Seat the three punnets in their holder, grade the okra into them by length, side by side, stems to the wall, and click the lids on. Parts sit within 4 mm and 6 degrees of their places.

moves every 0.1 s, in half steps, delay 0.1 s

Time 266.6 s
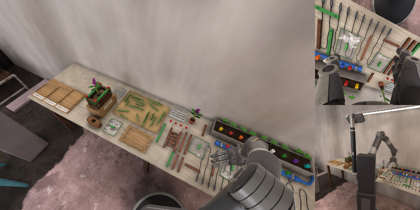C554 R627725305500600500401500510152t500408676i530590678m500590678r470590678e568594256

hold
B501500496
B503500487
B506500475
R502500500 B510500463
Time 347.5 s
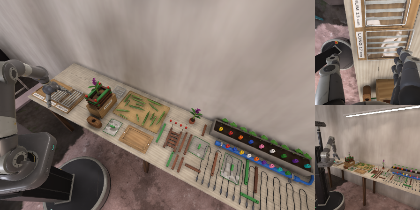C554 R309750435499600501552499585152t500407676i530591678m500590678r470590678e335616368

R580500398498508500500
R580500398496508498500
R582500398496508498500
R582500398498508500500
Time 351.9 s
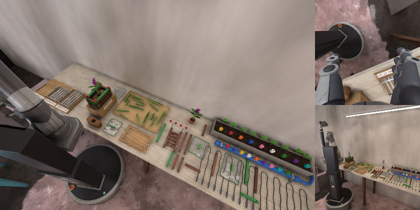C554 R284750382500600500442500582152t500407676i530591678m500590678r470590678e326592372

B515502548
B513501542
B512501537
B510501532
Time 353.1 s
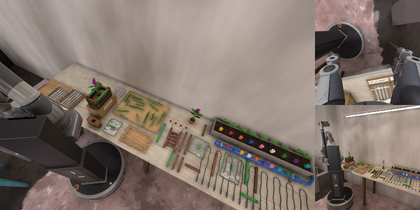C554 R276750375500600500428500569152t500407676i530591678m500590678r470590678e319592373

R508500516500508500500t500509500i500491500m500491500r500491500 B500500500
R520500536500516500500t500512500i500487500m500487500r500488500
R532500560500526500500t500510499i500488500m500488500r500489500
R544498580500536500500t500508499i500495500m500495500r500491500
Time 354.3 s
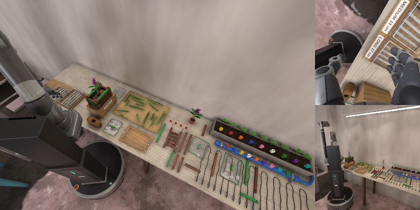C554 R303750427500600499501501600125t500424676i530572678m500572678r470574678e332593391

R568500604502550500500t500501500i500501500m500501500r500499500
R572500602502552498500
R574500600502552498500
R580500596502552500500
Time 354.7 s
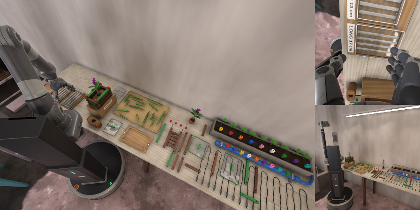C554 R318750450500600499541501591124t500426676i530572678m500573678r470573678e337596401

R584502592502554500500
R588502590502554500500
R590502584500554500500
R596502578500554500500
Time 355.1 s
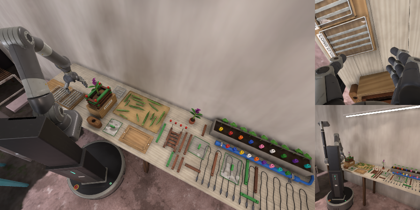C554 R339750473499600499578501563124t500426676i530572678m500573678r470573678e343603413

R604502570502552498500
R608502562502552498500
R610504552502554500500
R616506544502552500500
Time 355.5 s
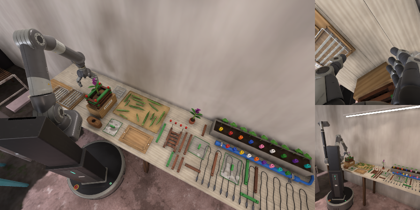C554 R363751488499600499597501526124t500426676i530573678m500573678r470573678e350609422

R620504532502550498500
R622504518500548498500
R622506506500544500500
R624506494502542500500
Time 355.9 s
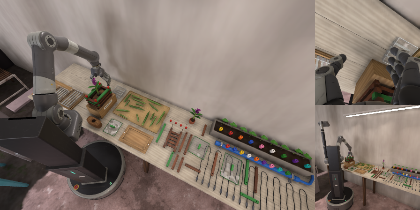C554 R390752493499600499599500489124t500426676i530573678m500573678r470573678e359615429

R624506482502538498500
R618508474502534498500
R600518470500528500500
R578528472500520500500
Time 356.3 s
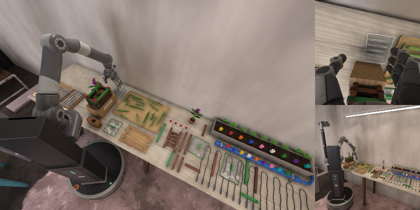C554 R413754489500600500594500465124t500426676i530573678m500573678r470573678e368618430

R544534484500510498500
R514534494500504498500
R500520500
hold
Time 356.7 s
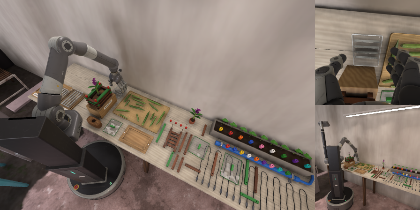C554 R421761486500600500591500458124t500426676i530573678m500573678r470573678e374623433

hold
hold
hold
R498518500
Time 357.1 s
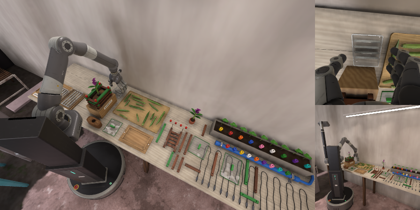C554 R421761486500600500591500458124t500426676i530573678m500573678r470573678e374623433

R496536500
R494550500e516526514
R496556500e518530516
R498548500e512528514
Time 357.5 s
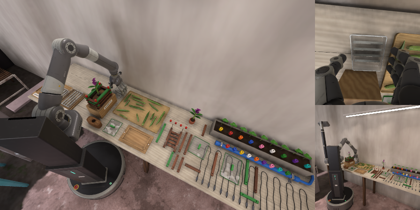C554 R420771486500600499591500458124t500426676i530573678m500573678r470573678e377629437

R500532500e506520510
R498514500
R500504500
hold
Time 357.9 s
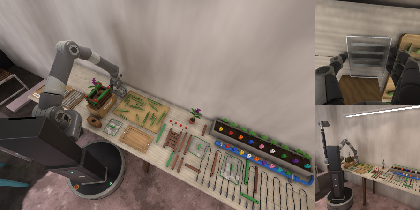C554 R420776486500600500591500458124t500426676i530573678m500573678r470573678e377631438

Rt500503499i500495500m500496500r500497500
Rt500511499i500488500m500488500r500489500
Ri500488500m500488500r500489500
Rt500508500i500488500m500488500r500489500
Rt500500501i500495500m500495500r500491500
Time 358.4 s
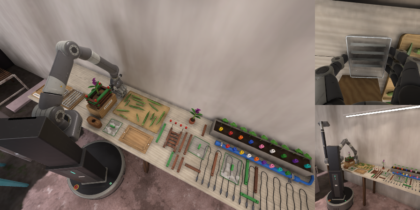C554 R420776486500600500591500458107t500433676i530563678m500563678r470564678e377632438

Rt500497501i500500501m500500501r500501500
Rt500502501i500500501m500500501r500502500
Rt500507501i500497500m500498500r500501500
Rt500509500i500493500m500493500r500494500
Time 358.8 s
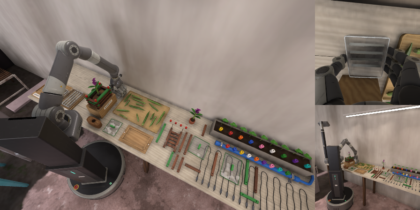C554 R420776486500600500591500458106t500432676i530561679m500561679r470562678e378631438

Rt500508500i500493500
Rt500508500i500493500m500493500r500494500
hold
Rt500509500
R500496500
R500482500
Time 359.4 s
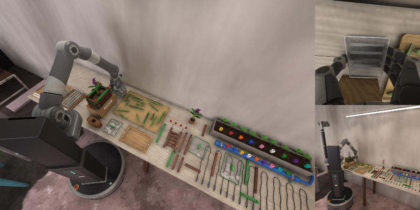C554 R420776486500600500591500458102t500433676i530558678m500559678r470559678e377632438

R498462500
R496432502500498500500
R486414508500496500500
R458420526500492500500
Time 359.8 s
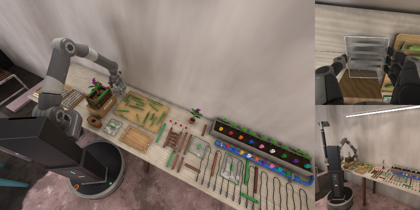C554 R420764487500600500591500459102t500433676i530558678m500559678r470559678e375626435

R424442546498486500500
R404470558496482498500
R394492560496480498500
R390500558498476500500
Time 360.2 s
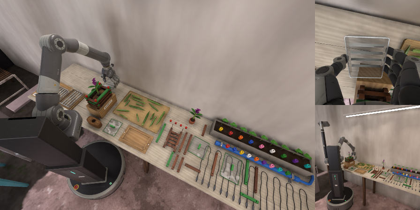C554 R402754496501600499595499470102t500433676i530558678m500559678r470559678e365620432

R388500554498476500500
R384500548498476498500
R380500544500474498500
R380500538500474500500
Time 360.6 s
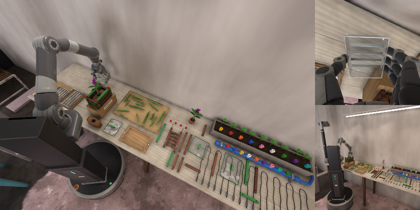C554 R377754508503600498599497488102t500433676i530558678m500559678r470559678e352624435

R380500530500474500500
R380500524500472500500
R376500518498470498500
R376500512498470498500
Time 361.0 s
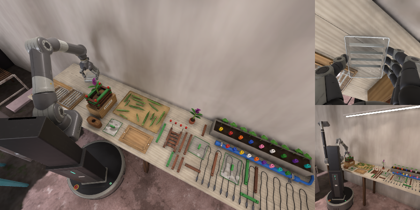C554 R350754514504600498599497510102t500433676i530558678m500559678r470559678e340628435

R376500506500470498500
R376500498500470500500
R376500490500468500500
R376500484500468498500
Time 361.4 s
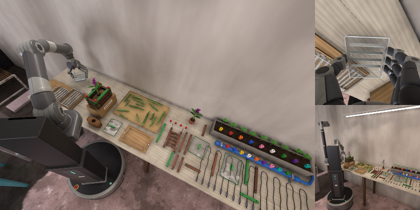C554 R319754514506600498593495536102t500433676i530558678m500559678r470559678e325632432

R376498480500468498500
R378500472500468498500
R382500468500468498500
R382500462500466498500
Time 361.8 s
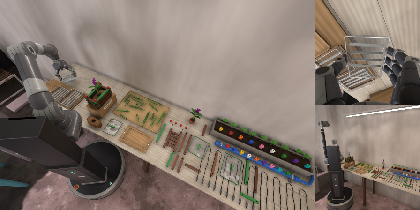C554 R291754507508600500581493558102t500433676i530558678m500559678r470559678e313635427

R384498456500466498500
R386500450500468498500
R388500446500468500500
R390500442500466500500
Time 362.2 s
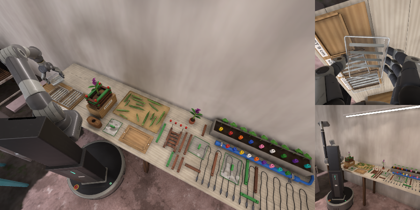C554 R269754498510599502566492575102t500433676i530558678m500559678r470559678e305636422

R394502442500468498500
R410514448500474498500
R430528456500480500500
R462536474500488500500
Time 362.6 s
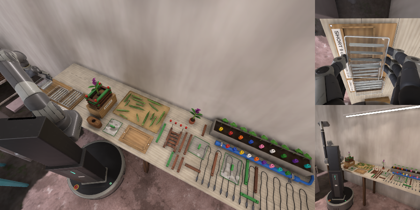C554 R246757485511599504546491588102t500433676i530558678m500559678r470559678e294641414

R486534490
R498520500
R500506502500500502500
hold
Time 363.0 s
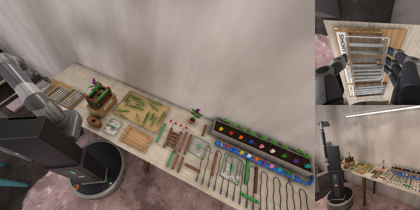C554 R244762483510599505544491589102t500433676i530558678m500559678r470559678e292645414

hold
R502514500
R500530500
R500536500
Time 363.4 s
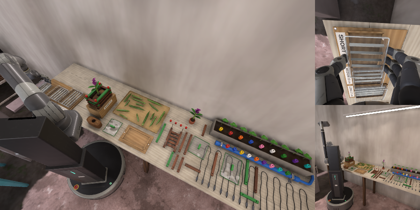C554 R244764483510599504544491589102t500433676i530558678m500559678r470559678e292645415

R500530500
R500522498
R496512498502500502500
R494506498
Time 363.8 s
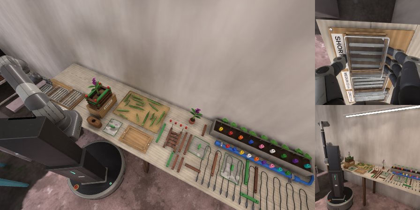C554 R244770483510599505545491589102t500433676i530558678m500559678r470559678e291650416

R494502498
R494502498498500504500
R496506500498500506500
R498506500498500508500
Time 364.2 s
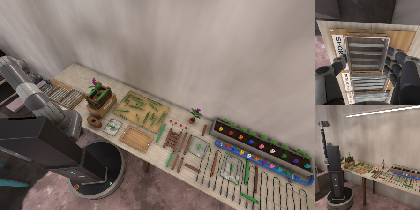C554 R243771483508600504545492589102t500434676i530558678m500559678r470559678e291650416

R498506500496500508500
R498506502496500506500
R498506502498500506500
R498506502498500508500
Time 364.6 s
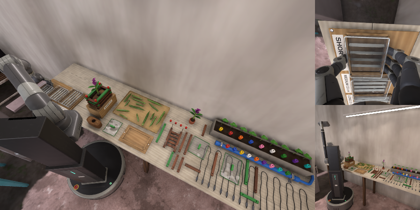C554 R244772483504600502545497589102t500434676i530558678m500559678r470559678e294649418

R500506502496500508500
hold
hold
hold
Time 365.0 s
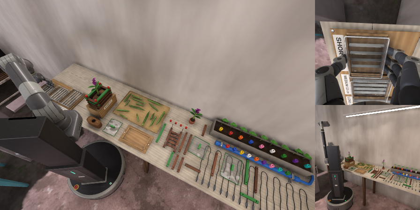C554 R244773483500600500545500589102t500433676i530558678m500559678r470559678e296648420

Rt500504501i500497500m500497500r500498500
Rt500499500i500499500m500499500r500499500
Rt500499500i500502500m500502500r500502500
Rt500498500i500503500m500503500r500503500
Rt500497500i500504500m500504500r500504500
Rt500493500i500510500m500509500r500509500
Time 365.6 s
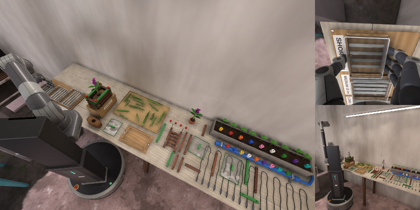C554 R244773483500600500545500589107t500431676i530561678m500561678r470561678e296648420

Rt500493500i500513500m500513500r500512500
Rt500495500i500511500m500513500r500513500
Rt500498500i500504500m500506500r500505500
Rt500501500m500500499r500499500
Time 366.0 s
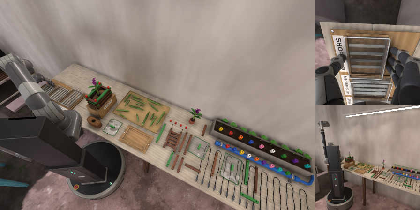C554 R244773483500600500545500589127t500425676i530573678m500574678r470575678e296648420

Rm500498500r500498500
hold
R500488500t500499500
R500472500
R512452506t500508500i500492500m500492500r500492500
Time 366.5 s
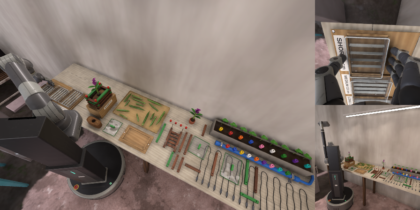C554 R243772483499600500545500589125t500425676i530573678m500573678r470573678e296648420

R534436516t500512500i500489500m500488500r500488500
R564438532i500489500m500489500r500488500
R592458546500502500500t500507500i500489500m500488500r500488500
R610474552500504500500t500505500i500489500m500488500r500488500
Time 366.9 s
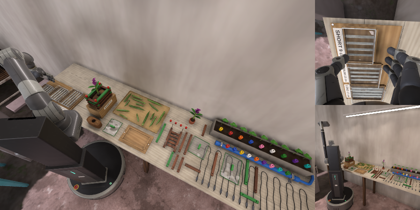C554 R257759490499600501545500589101t500436676i530560678m500560678r470559678e304636421

R616478550498504498500t500505500i500489500m500488500r500488500
R618478546498504498500t500507500i500488500m500488500r500488500
R620480542500504500500t500509500i500488500m500488500r500488500
R622480538500504500500t500510500i500488500m500488500r500488500
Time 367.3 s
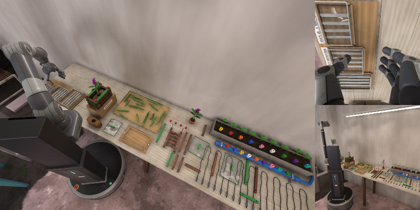C554 R279754500500600500548500588083t500441676i530548678m500547678r470546678e314631425

R624482534t500510500i500488500m500488500r500488500
R624484530500504498500t500512500i500488500m500488500r500488500
R624486524t500512500i500487500m500488500r500488500e566480514
R626486518500504500500t500512500i500489500m500495500r500495500e568480512
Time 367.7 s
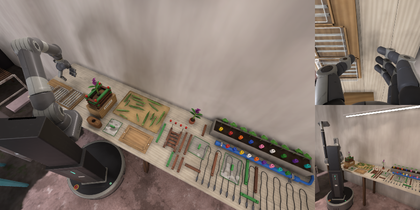C554 R307751507500600501550500586056t500453676i530533678m500532678r470532678e327625429

R628488516500504500500t500512500i500494500m500494500r500495500
R628490510500504500500t500512500i500497500r500497500
R626492504500504500500t500512500r500497500
R628492498500504500500t500502499i500498499m500497499r500497499
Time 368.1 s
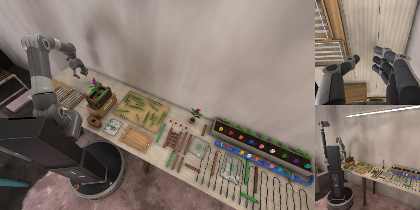C554 R338748511499600501553500585033t500469676i530525678m500525678r470525678e346620431

R628496492498504498500t500503500i500499500m500499500r500499500
R626496490498504498500i500499500m500499500
R626498484500504500500t500505499i500498500m500498500r500498500
R626500478500504500500t500501500i500499500m500501500r500499500
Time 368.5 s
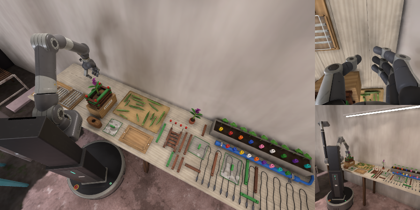C554 R363747509500600500555500583030t500471676i530524678m500524678r470524678e355618431

R626502474500504500500t500503499i500499499m500499499r500498499
R624504470500506500500t500501500i500501500m500501500r500501500
R622504464m500501500
R622506460500504498500t500500501
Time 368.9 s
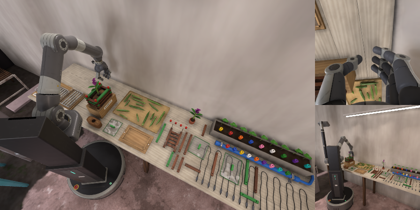C554 R391748503499600500558500581027t500473675i530523678m500523678r470523678e369617429

R620508456500504498500
R618510452500504500500
R616510450500504500500
R616510446500504500500
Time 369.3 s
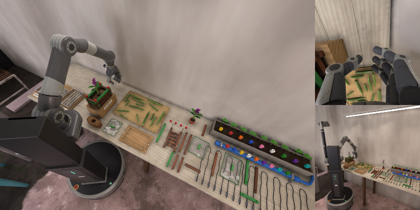C554 R418750493499600500560500580028t500473676i530524678m500524678r470524678e383616426

R614512444500504498500
R612514440500504498500
R610514438500504500500
R610514436500504500500
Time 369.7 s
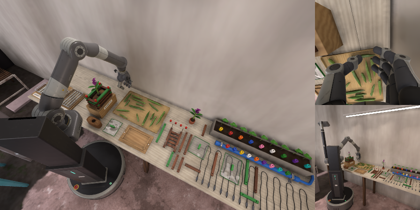C554 R443753481500600500563500578028t500473676i530524678m500524678r470524678e396618422

R612514436500504500500
R610516438500504500500
R610516438500504498500
R610514436500504498500
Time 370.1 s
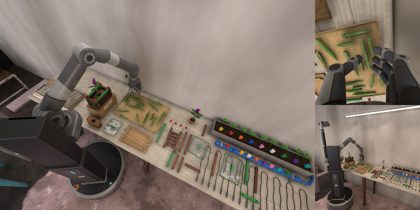C554 R471757465499600500565500576028t500473676i530524678m500524678r470524678e414624416

R610512436500504498500
R610514438500504500500
R610516438500504500500
R604518440
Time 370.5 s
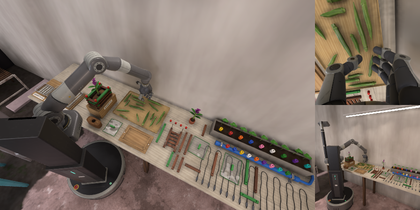C554 R496760452499600500567501574028t500473676i530524678m500524678r470524678e428634410

R592518448500502498500
R568522462500502498500
R534530480500502498500
R510528494
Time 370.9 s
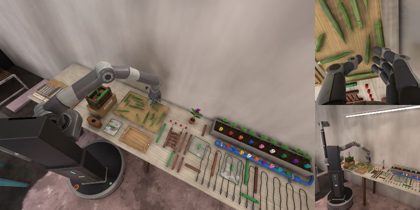C554 R511764443499600500568501573028t500473676i530524678m500524678r470524678e435643406

hold
hold
hold
R500500500
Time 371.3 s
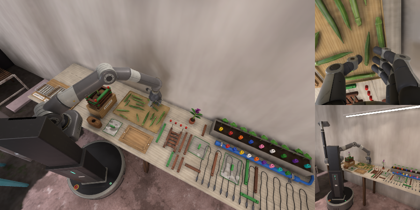C554 R512767443500600500569500573028t500473676i530524678m500524678r470524678e437645406

R498506500
R496518502500502500500
R496530502
R498540502
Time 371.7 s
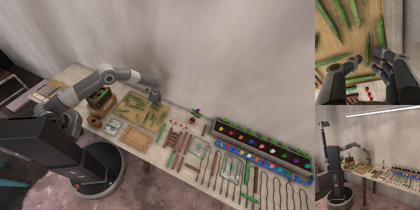C554 R511770443500600500569500572028t500473676i530524678m500524678r470524678e437647406

R498540500
R498528500
R498516500
R500506500
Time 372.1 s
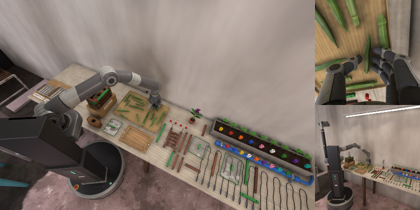C554 R511777443500600500569500572028t500473676i530524678m500524678r470524678e438651407

Rt500505500i500496500m500497500r500497500
Ri500495500m500496500r500496500
Rt500505500m500496500r500496500
Rt500506500i500495500m500496500r500496500
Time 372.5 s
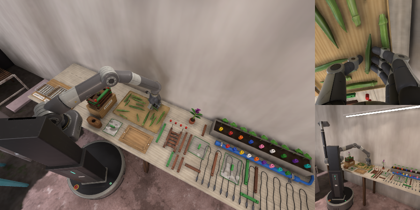C554 R511777443500600500569501572023t500475676i530520678m500521678r470521678e438652407

Rt500506500i500495500m500496500r500496500
Ri500495500m500496500r500496500
Rt500506499i500495500m500496500r500496500
Rt500501499i500495500m500496500r500496500
